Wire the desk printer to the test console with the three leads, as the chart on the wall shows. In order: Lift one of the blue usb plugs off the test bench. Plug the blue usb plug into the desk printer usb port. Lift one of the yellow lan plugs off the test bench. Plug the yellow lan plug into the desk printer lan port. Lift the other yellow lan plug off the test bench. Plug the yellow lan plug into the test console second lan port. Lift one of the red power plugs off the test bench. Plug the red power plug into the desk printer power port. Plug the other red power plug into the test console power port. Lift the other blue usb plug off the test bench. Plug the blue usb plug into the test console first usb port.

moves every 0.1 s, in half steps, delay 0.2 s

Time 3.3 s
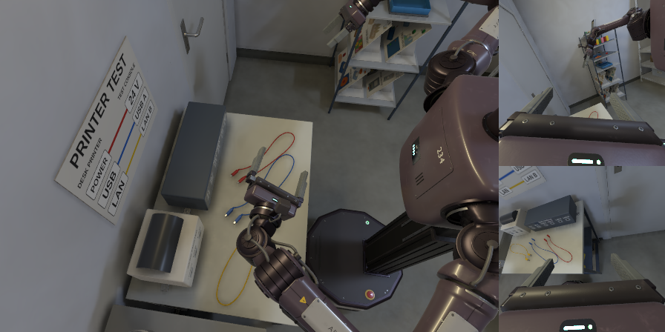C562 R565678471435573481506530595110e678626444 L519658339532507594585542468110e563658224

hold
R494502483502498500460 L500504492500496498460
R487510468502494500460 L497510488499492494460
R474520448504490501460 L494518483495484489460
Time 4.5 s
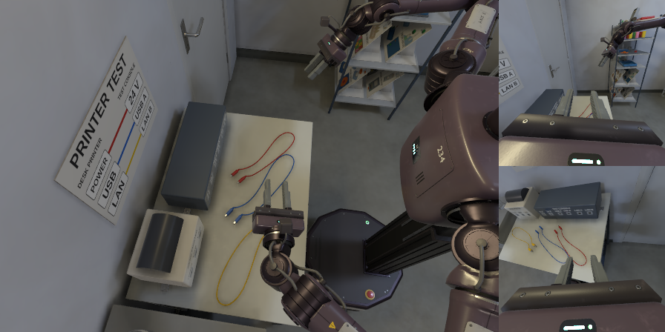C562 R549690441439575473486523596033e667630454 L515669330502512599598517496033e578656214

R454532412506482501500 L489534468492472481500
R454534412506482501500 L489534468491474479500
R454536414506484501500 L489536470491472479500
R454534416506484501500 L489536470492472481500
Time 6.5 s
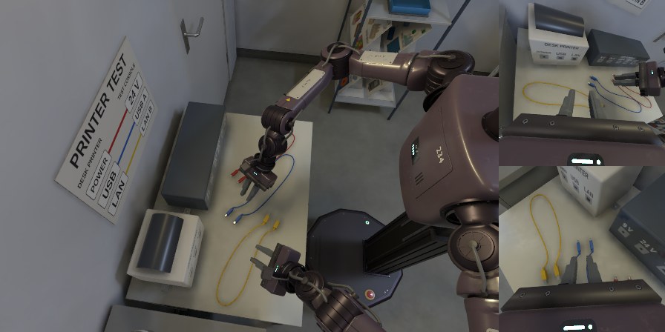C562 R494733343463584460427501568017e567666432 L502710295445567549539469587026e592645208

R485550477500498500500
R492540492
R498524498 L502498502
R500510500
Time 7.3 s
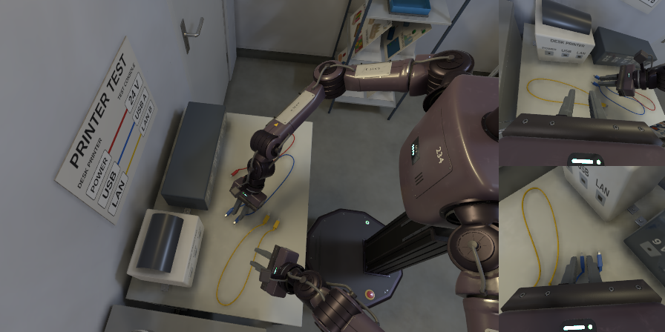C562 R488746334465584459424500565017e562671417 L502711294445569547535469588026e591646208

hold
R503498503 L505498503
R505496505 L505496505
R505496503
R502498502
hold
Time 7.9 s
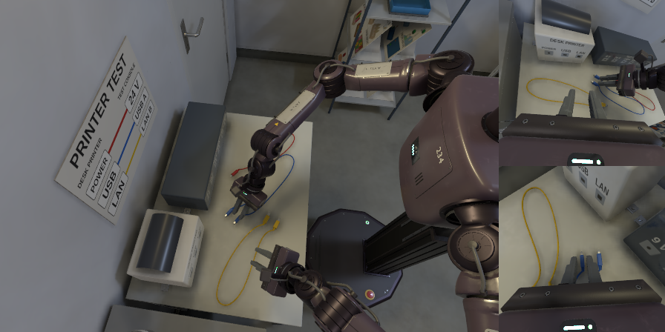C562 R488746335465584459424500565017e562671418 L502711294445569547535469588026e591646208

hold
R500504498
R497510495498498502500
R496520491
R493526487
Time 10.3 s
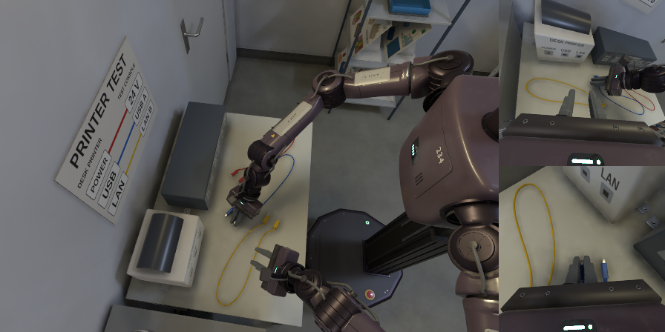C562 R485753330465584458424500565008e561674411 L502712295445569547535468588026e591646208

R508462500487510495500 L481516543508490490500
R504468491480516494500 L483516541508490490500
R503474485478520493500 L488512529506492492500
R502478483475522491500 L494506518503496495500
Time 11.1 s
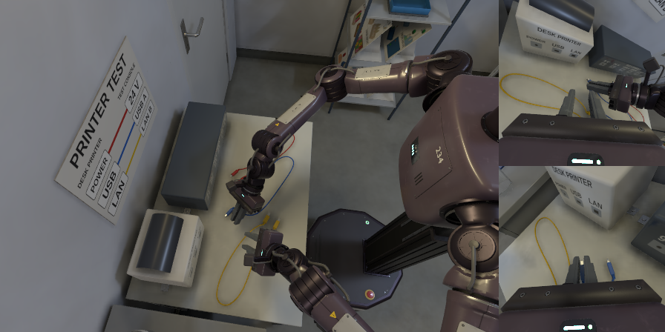C562 R486741327461575447439523576008e565676418 L495717306448571547521458588026e579660215

R501480485474522492500
R500478484474522492500
R498478484474524492500
R499478486474524492500
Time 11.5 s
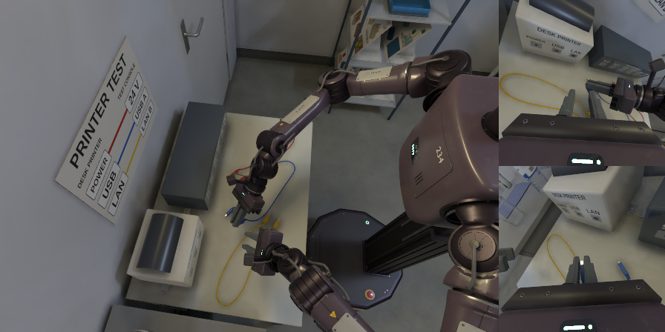C562 R485737324457567440453539579008e569682420 L495717307448571547521458588026e579660215

R501478485474522492500
R499478488474522494500
R499478486474522494500
R499478486474522492500
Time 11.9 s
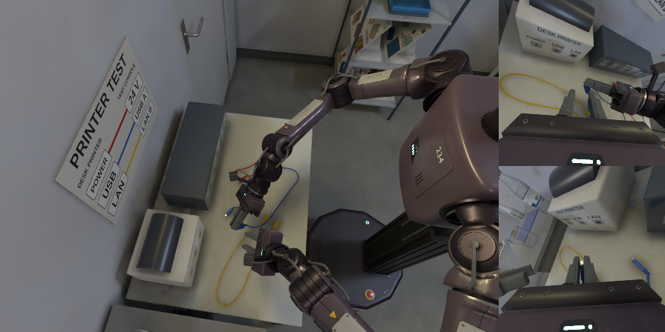C562 R485732320449557436472560575008e573687420 L495717307448571547521458588026e579660215

R501478485474522492500
R501480487476522493500
R499478488474522494500
R499478488474522492500
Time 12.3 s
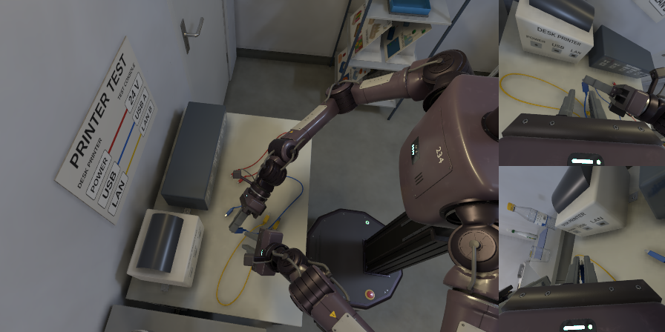C562 R484728317441548435489575565008e577693418 L495717307448571547521458588026e579660215

R500480490475522491500
R500482490478520493500
R501486494483514496500
R502490498489510498500
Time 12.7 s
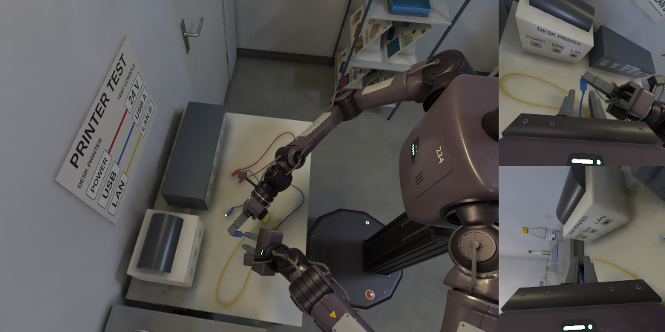C562 R484723314433539437504587550008e582698415 L495717307448571547521458588026e579660215

R502494500
hold
hold
R502498502 L501504504
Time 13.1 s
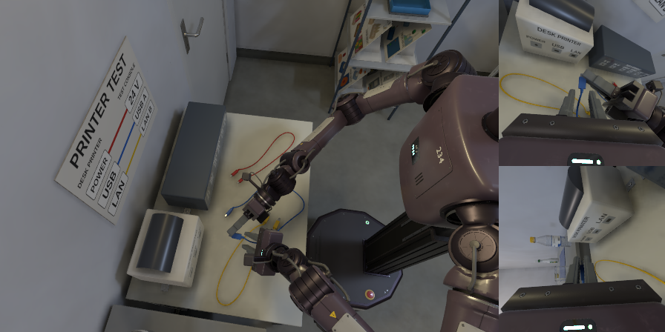C562 R483721312429535439510591541008e584701413 L495717307448571547521458588026e579660215

L497508507500498500500
L494516512
L489520515500498500500
L489520517
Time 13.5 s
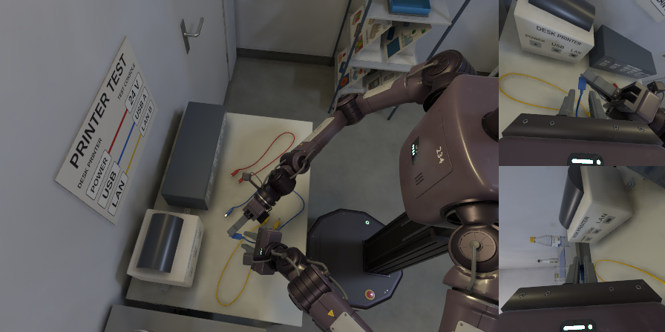C562 R483721312429535439510590542008e584701413 L495718307447571546520458588026e578661215

L491516514500498500500
L494510510
L497504507
L498502502
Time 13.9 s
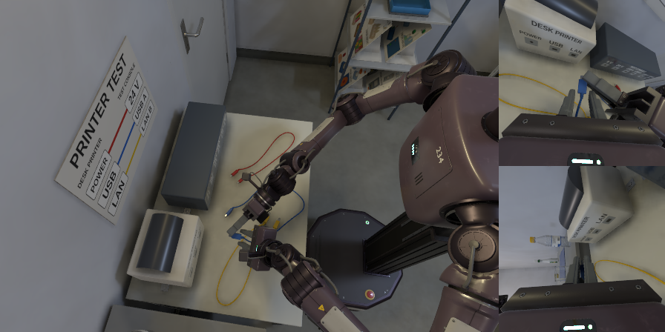C562 R483722312429536439510590542008e584701413 L492723310447571546519457588026e575666218

hold
hold
L504498501500500500474
hold
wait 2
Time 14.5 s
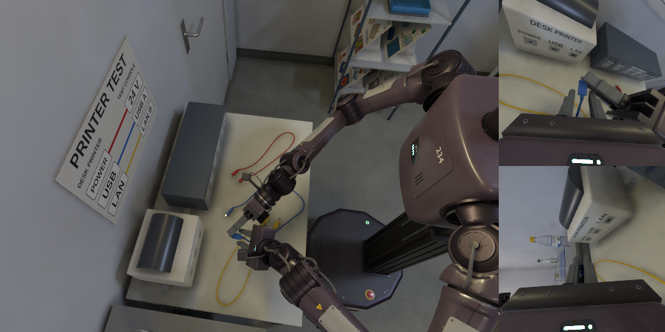C562 R483721312429535439510590542008e584701413 L491724311447571546519457588026e574666219

hold
hold
hold
hold
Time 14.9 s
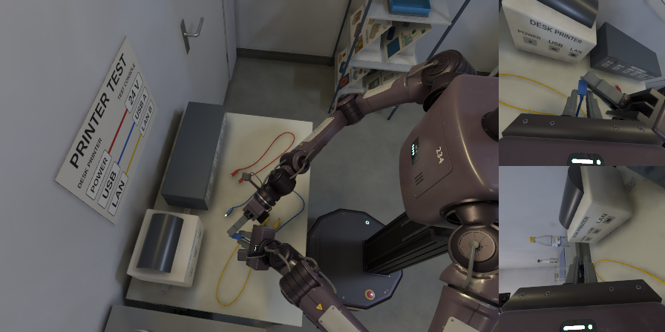C562 R483722312429536439510590542008e584701413 L491723311447571546519457588016e575666219

R502498502500500500514
hold
hold
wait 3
R507496505
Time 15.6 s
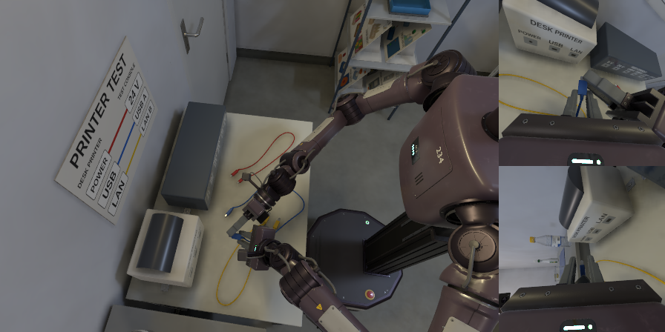C562 R483722312429536439510590542022e584700413 L491724311447571546519457588016e575666219

R513492511
R526486525
R543478537 L500500502
R548478542505496503500 L497508497492498502500
R539486536512490506500 L492522490484498504500
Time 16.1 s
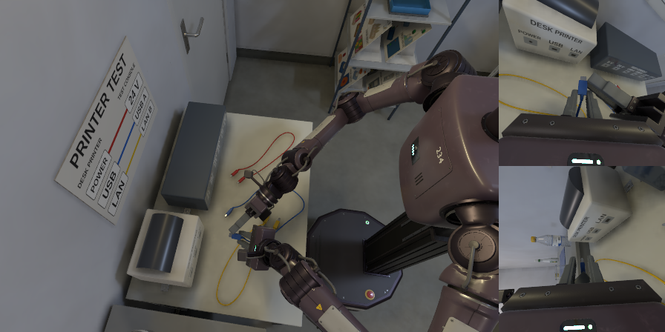C562 R486720315429536439510590542022e586701416 L491724311447571546519457588016e575666219

R523494528519484510500 L482536482477496505500
R510504518525480513500 L473548473471494507500
R505510513527480512500 L471552470467496507500e473516527
R503510512527480512500 L473552469465496508500
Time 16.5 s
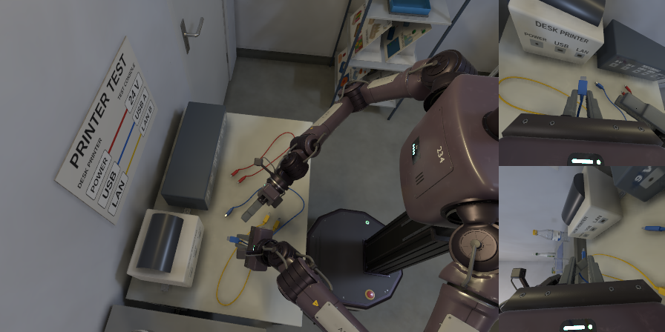C562 R494717323432538438503587550022e590698426 L489728308445575537518468593016e572669221

R505508513527478512500 L470546474469494507500
R505508513527478512500 L463538482477496505500
R505510513527478512500 L457524493484498504500
R504510516528478514500 L459514501492498502500
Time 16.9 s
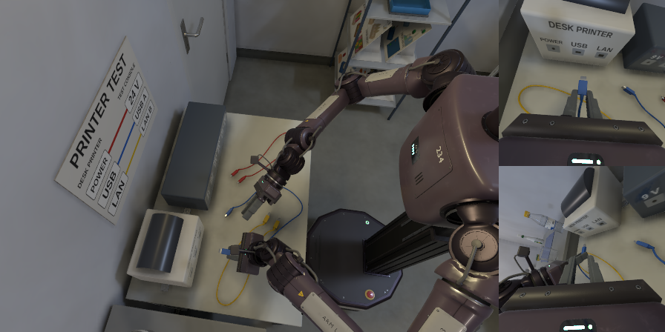C562 R494719325438545436485574566022e586693430 L482740301440578516516492598016e567673227

R504510516528480514500 L466504504
R503508514525480513500 L479498505
R505508513527478512500 L493496504
R505508515527478512500
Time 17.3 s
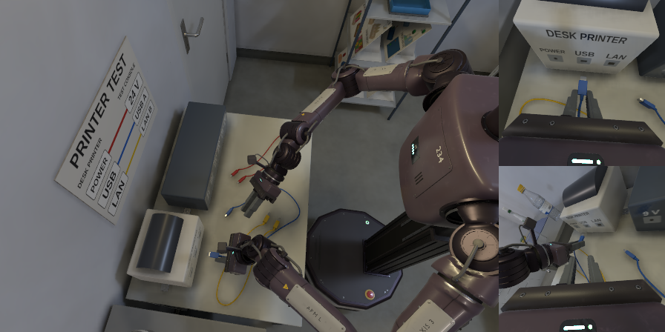C562 R494722328443552437467556576022e582687432 L472745301439578509515500599016e562675233

R505510515527480512500
R504510516528480514500 L502498502
R501508514528478514500
R502508516527478512500
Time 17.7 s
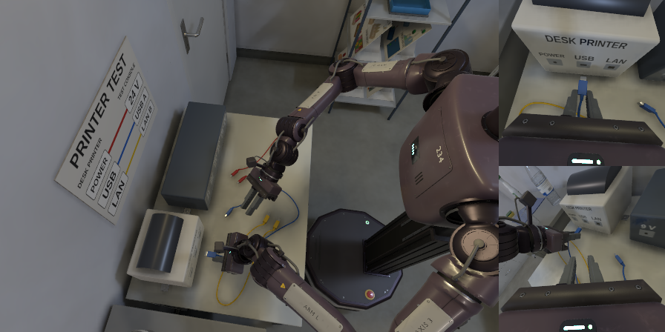C562 R495724331448560440450536579022e578682434 L471744301438578509515500599016e562675234

R504510516525480513500
R503508514525482513500
R505506511523484509500
R504504507514488507500
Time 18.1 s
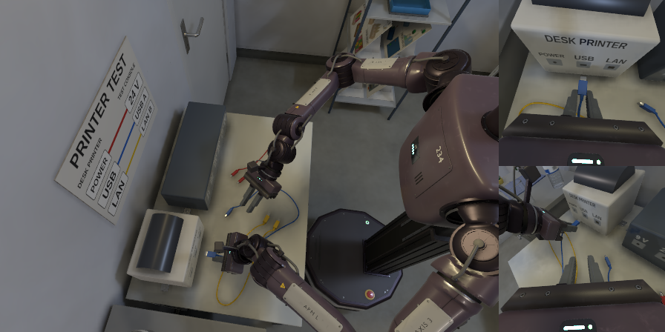C562 R495727334450567444434513574022e575677434 L471744301439578509515500599016e561676234

R501502506507494505500
hold
hold
R502498502500500500500
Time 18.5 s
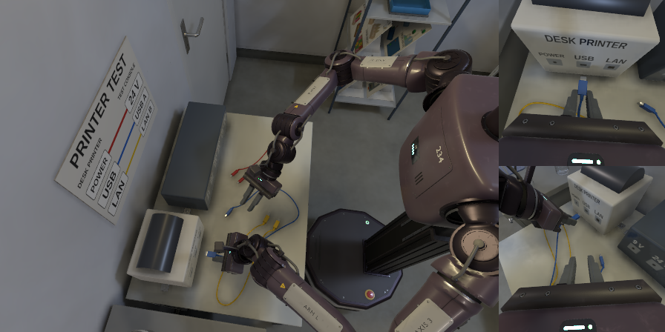C562 R495728336451570448428500569022e573675434 L471744301439578509515500599016e562676234

hold
R502498502 L500498500
L496498501
L488498503498498498500
L482500502497498497500
L479498505497498497500
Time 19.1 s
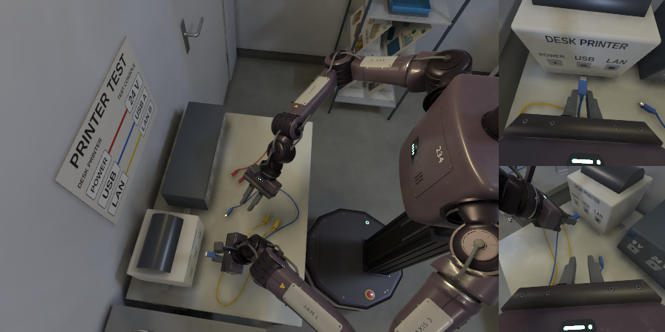C562 R495728336451571448427500569022e573675434 L471744301439578509515500599016e561676234

L480498504
L482498504498500498500
L484498504
L488496503
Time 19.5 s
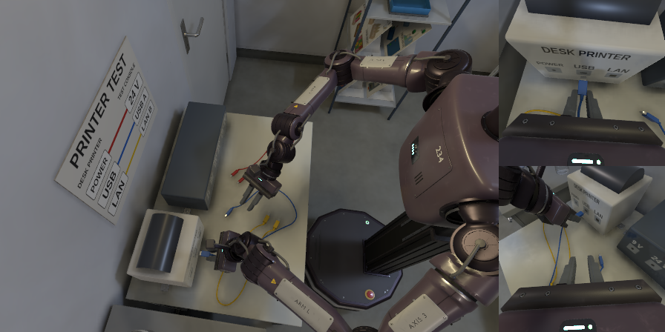C562 R495728336451571449427500569022e573675434 L465745302440580507513501599016e558676238

L492498502
L492498502
hold
hold
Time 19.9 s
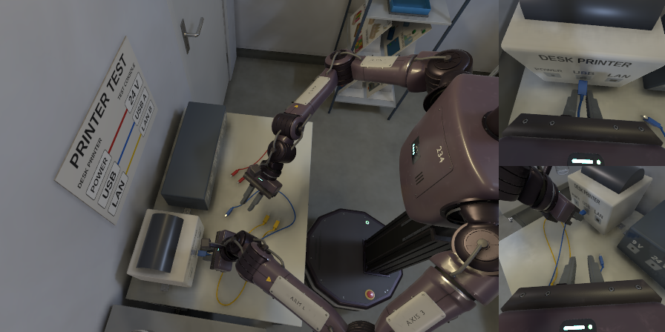C562 R495728336451571448427500569022e573675434 L463745302441581507514502599016e556676240

L494498501501500506500
L494500501502500508500
L490500502502500508500
L484500504500498508500
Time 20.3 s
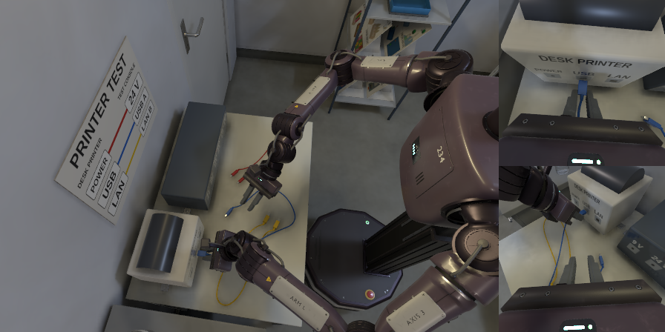C562 R495728336451571448427500569022e573675434 L463745302440580507514502599016e556676240

L482500504
L480498504500500502500
L488498503
L494498501
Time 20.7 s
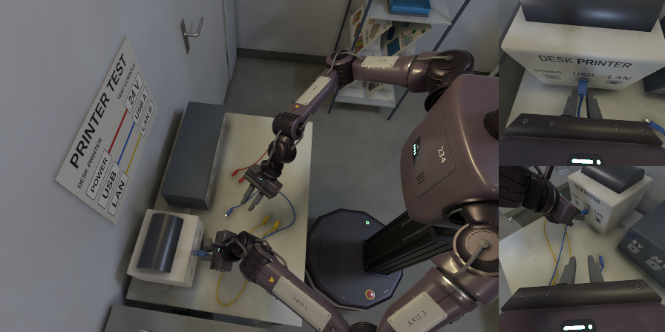C562 R495728336451571449427500569022e573675434 L462745302437577506513503599016e557677240

L500498500
L504498501
L506498501
hold
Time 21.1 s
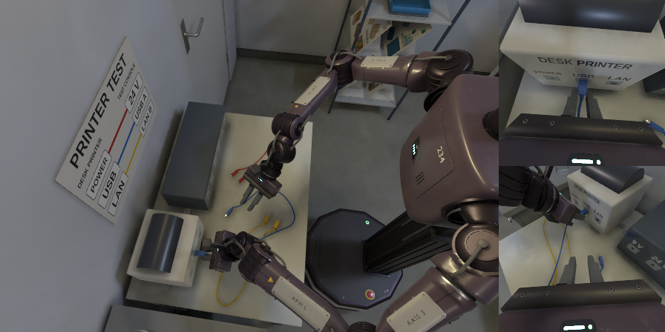C562 R495728336451571448427500569022e573675434 L462745302437577507514502599016e557677240

hold
hold
L504498501500500500512
hold
hold
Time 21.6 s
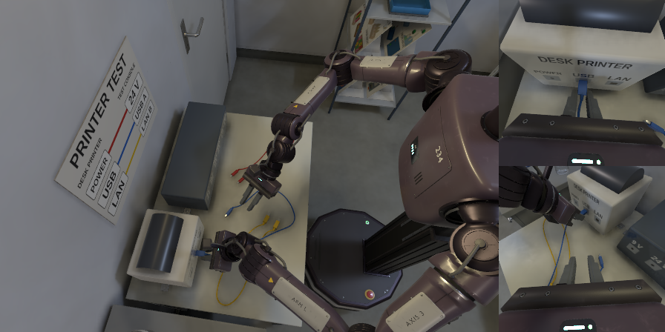C562 R495728336451571448427500569022e573675434 L462745302437577507514502599016e557677239

hold
hold
hold
R504500501 L504496499
R511502504503498497500 L508490500
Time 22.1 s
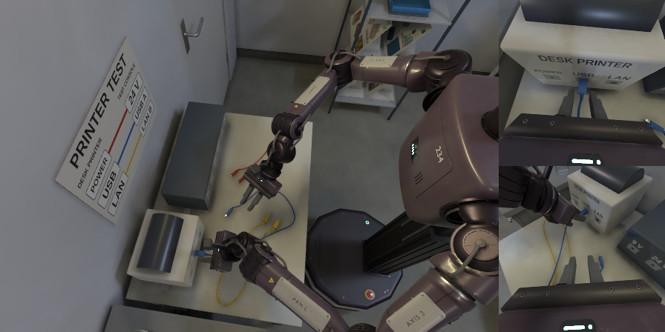C562 R495728336451571448427500569022e573675434 L462745302437577507514502599028e557677239

R522504507509494494500 L515482501
R541508509514490491500 L528462498
R558514512519486485500 L540446497
R569516515523482483500 L547440500503506497500
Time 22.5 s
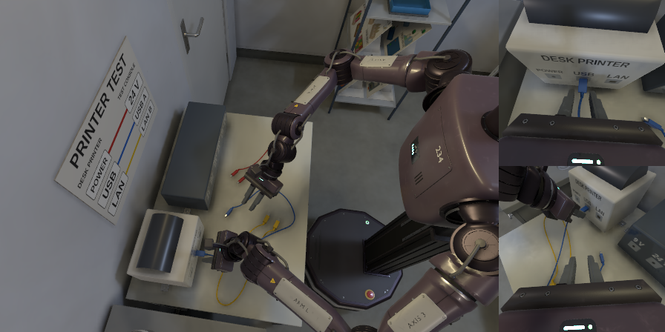C562 R497729337454573450426500567022e573674434 L463744302437577507514502599028e558676238

R569518515523482483500 L550446503509512494496
R560524513521484485500 L547460508512520491500
R547532508517486486500 L546476512515526486500
R527542500510492492500 L546482512519528483500
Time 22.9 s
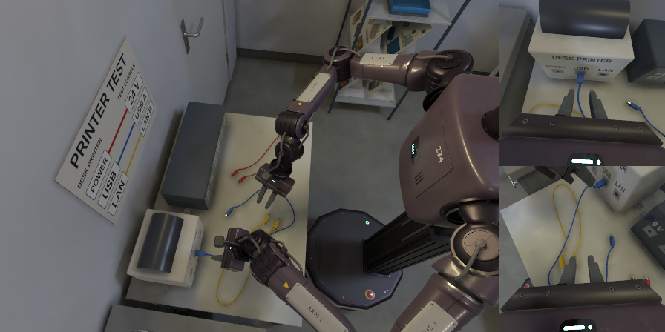C562 R511733340469585458418499558022e570670433 L473732302439578512518499598028e562672231

R509548496503496497500 L548482514519530483500
R505540495502498498500 L548482514519530485500
R502524500 L551482515519530485500
R502510500 L548480514519528485500
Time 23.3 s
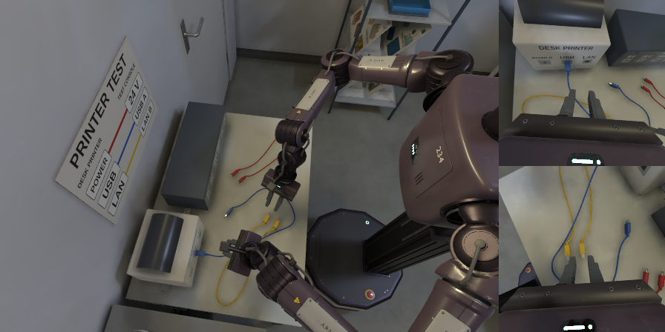C562 R517742340478590463414500552022e569672430 L483727304452581534537483591024e567668225

R502502502 L548480514519528485500
L548480512519530485500
L550480511519530485500
L550480511519528483500
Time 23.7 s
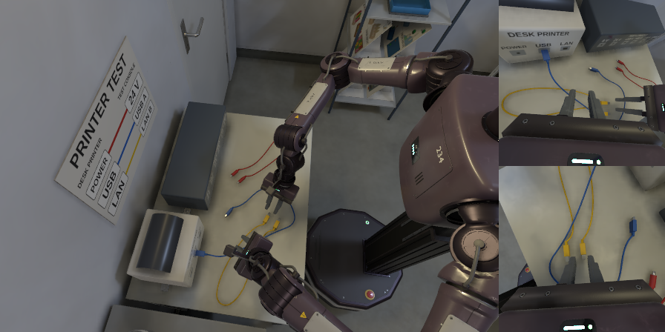C562 R517745339478591464414500552022e569673429 L493723307470579554553466578024e571664221

L550480511519528483500
L547478510517528486500
L545480510516526488500
L535486509512520491500
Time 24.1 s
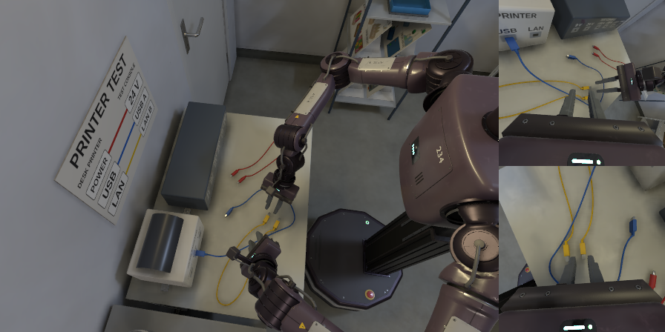C562 R517745339478591464414500552022e569673429 L504719309493572569563449559024e571663220

L522490505509512494500
L513494501503506497500
hold
hold
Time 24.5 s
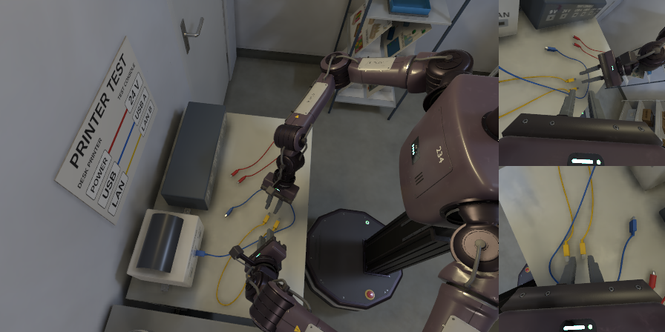C562 R517745339478591464414500552022e569673429 L511716310509564576567439543024e570663221

hold
R500506500
R498514498
R495522495500498500500
R492528494
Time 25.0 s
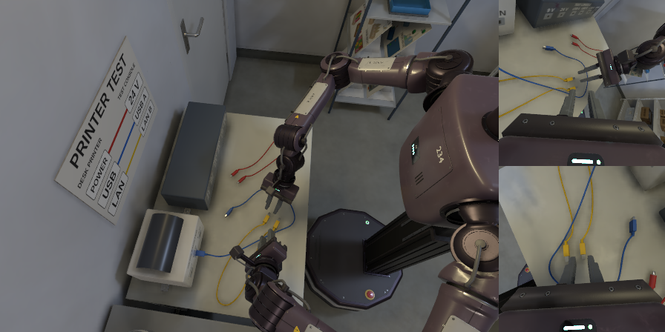C562 R517746339478591464414500552022e569673429 L511716310510564576567439543024e570663221

R494528493500498500500
R496524493
R499518494 L503498503
R500510498
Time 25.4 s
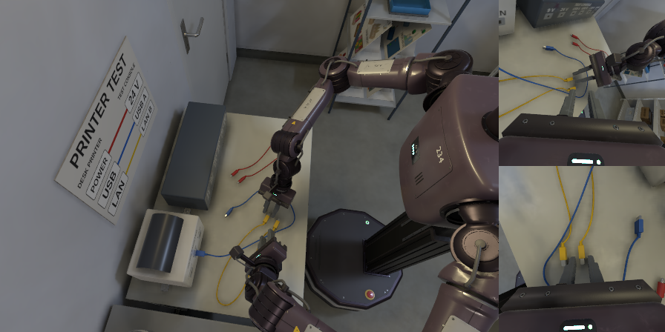C562 R515752338479591464414500551022e568675426 L511716310510564576567439543024e570663221

hold
hold
R502498502500500502478
hold
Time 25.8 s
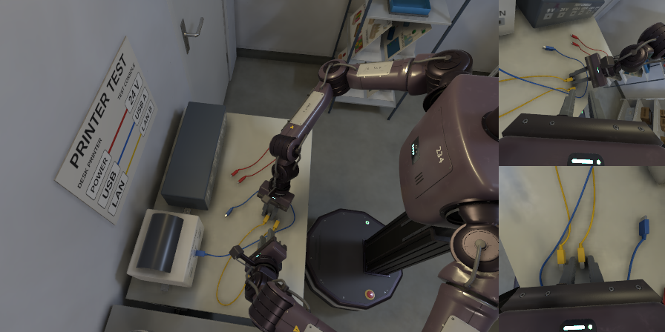C562 R514755337479591464414500550022e568676424 L511716310510564576567439543024e570663221

hold
hold
hold
hold
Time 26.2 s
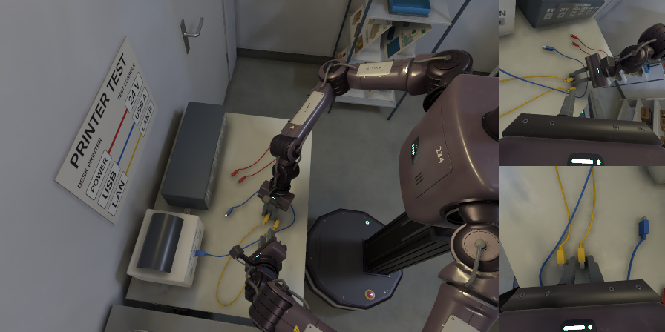C562 R514755337478591464414500550022e568676424 L511716310510564576567439543024e570663221

hold
hold
R503490503 L505498505501504496500
R505478505 L508498508505506493500
R506464509500498502500 L511496514508512488500
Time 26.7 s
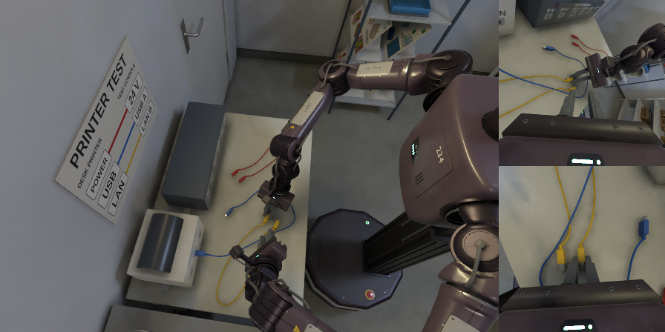C562 R514754337479591464414500550012e568676424 L511716310510564576567439542024e570663221

R508454510501492504500 L518496518509518484500e458502532
R510456506500486510500 L519494522510520479500e451494538
R513462501502480516500 L519494522511520477500e446488543
R512466497502474520500 L520496524510518479500e450488544
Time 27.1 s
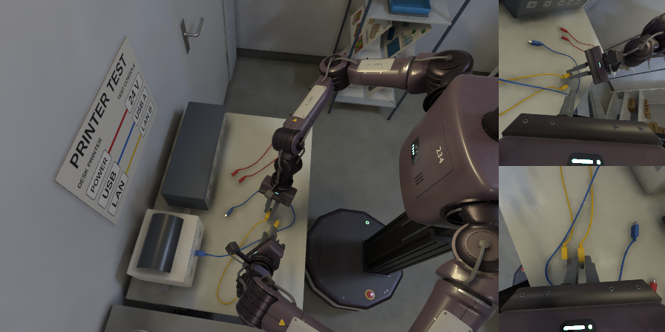C562 R515746338477590463412497547012e568674427 L514716313525558578564430531024e565664225

R511466495503472522500 L523500528509516484500e458492542
R511468495503472522500 L526510533506512490500e470496531
R512468497501472522500 L524514536503506495500e484500520
R511468495501472522500 L521512528e492504510
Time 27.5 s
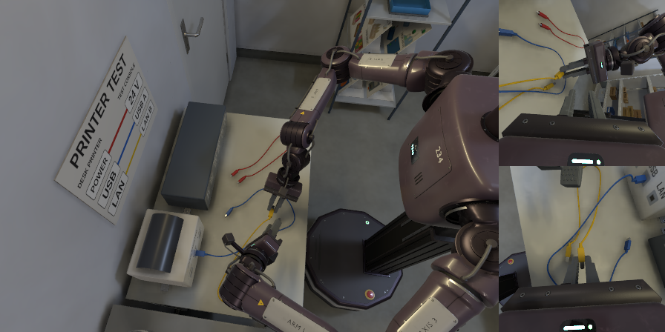C562 R517739337471587460406482528012e569670432 L518716319543547577556419518024e555662233

R511468495503472522500 L515508519e495502505
R513468495503472522500 L508504508500500500500e495498505
R511468495501474522500 L503500503
R511468495501474522500
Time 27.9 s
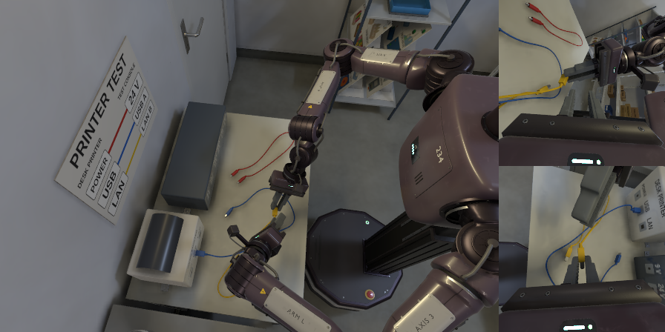C562 R520732336466582455406465507012e571667436 L521719324545545577555418516024e554662235

R511468495503472522500
R511470495502472520500
R511472495502476518500
R512478497501482514500
